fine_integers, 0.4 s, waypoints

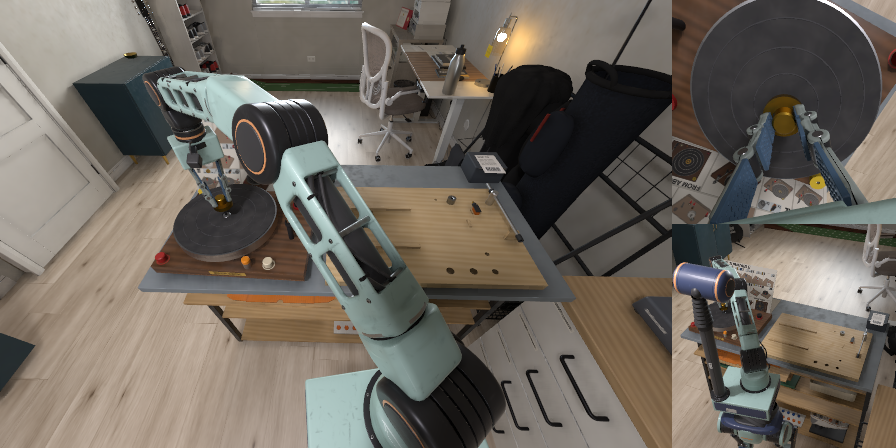R 567 375 168, 0 0 -100, -47 88 0, 27. Base. Camera -1 126 640, 66 -9 -74, -14 -99 0
56699,37480,16817,7589,-30476,6,2726,0,0,0

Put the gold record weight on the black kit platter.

56786,37933,16436,7644,-30509,-30,1657,-17,14,0
